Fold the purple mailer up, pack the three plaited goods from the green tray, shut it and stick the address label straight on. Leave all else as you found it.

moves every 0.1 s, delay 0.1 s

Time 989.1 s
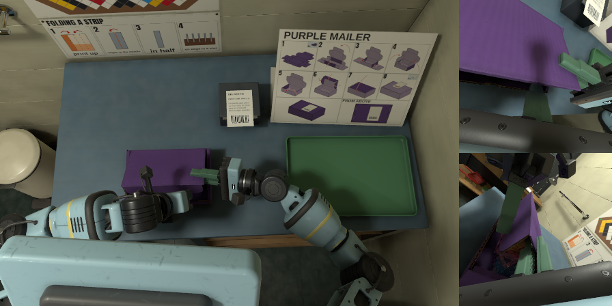C572 R474754312403516518497417555006e579753247 L471759298538585535591458503000e376733268

R499505496504499501500 L500503501
R499509494509499501500 L500505499
R500511493511499501500 L500507498
R500511493510499501500 L500508498
R499511494510499501500e498510490 L500508499
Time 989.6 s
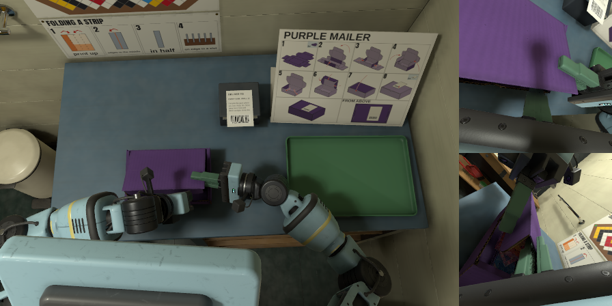C572 R474756311403513520497410544006e579757244 L471762298539585535591458503000e376735267

R499511494510499500500e498509491 L500507499
R500508496506500500500
L499501501
hold
hold
L500494498
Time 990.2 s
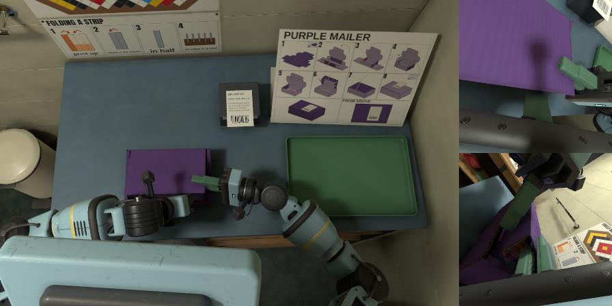C572 R474759309403510522497406533006e578760241 L471764297539585535591458503000e375736266

L500487495500500500500
L499481497498501500500
L497478501495502500500
L494477505492504500500
L492479509490504499500
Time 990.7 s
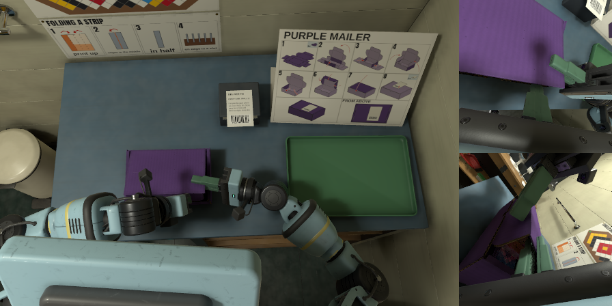C572 R474759309403510521497406534006e578760241 L470757295539587531591458503000e376733268

L487486514492503499500
L483493518497502500500
L482501516499501500500
R500502499 L483506513
L489509507e490500496
